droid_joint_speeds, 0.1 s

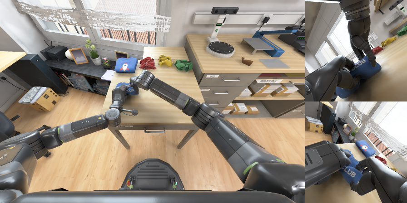R joints 61 3 -63 78 26 -65 38, 572 115 826, 10 11 -99, 88 45 14, 33, tips 15 25 124, 21 73 125, 4 75 125, -12 72 122, -28 74 109. L joints 44 46 -75 109 -37 -62 98, 559 175 815, 72 0 -69, -69 -1 -72, 6, tips 15 -40 123, 21 -60 126, 4 -61 125, -13 -56 122, -28 -56 109. Torso joints 245. Base. Head 0 49. Camera 112 2 1325, 59 0 -80, 0 -100 0

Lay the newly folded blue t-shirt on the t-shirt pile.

[-0.02, 0.00, -0.01, -0.01, -0.02, 0.02, 0.00, 0.88, -0.004, 0.033, -0.013, 0.000, -0.018, -0.008, 0.000, -0.011, -0.008, 0.000, 0.000, 0.000, 0.000, 0.000, 0.000, 0.00, 0.00, 0.00, 0.00, 0.00, 0.00, 0.00, 1.00, 0.000, 0.000, 0.000, 0.000, 0.000, 0.000, 0.000, 0.000, 0.000, 0.000, 0.000, 0.000, 0.000, 0.000, 0.000, 0.000, 0.000, 0.000, 0.00, 0.00, 0.00]
